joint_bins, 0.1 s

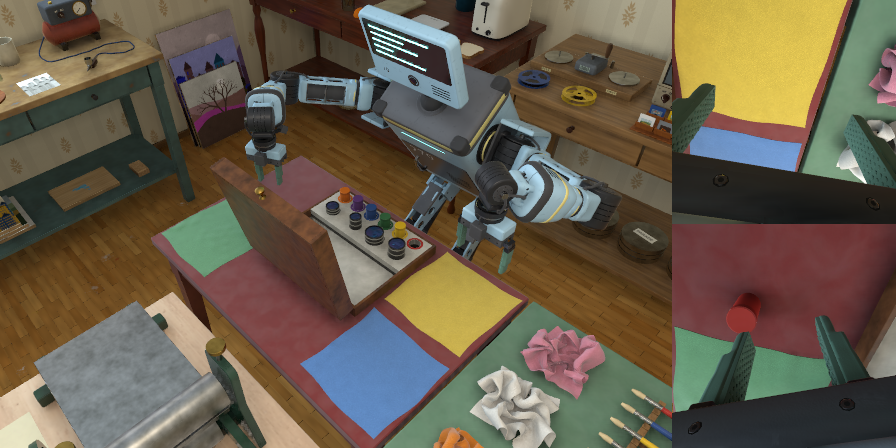R joints 138 45 -87 89 98 -101 20, 574 -272 110, 1 1 -100, -42 91 0, 52. L joints 153 66 -88 95 104 -115 30, 481 419 202, 1 0 -100, 5 100 0, 110. Torso joints 261. Base. Camera 1316 864 1126, -49 -56 -67, -72 69 -4

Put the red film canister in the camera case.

125 130 130 124 125 127 122 122 128 128 128 128 128 128 128 255 128 128 128 128
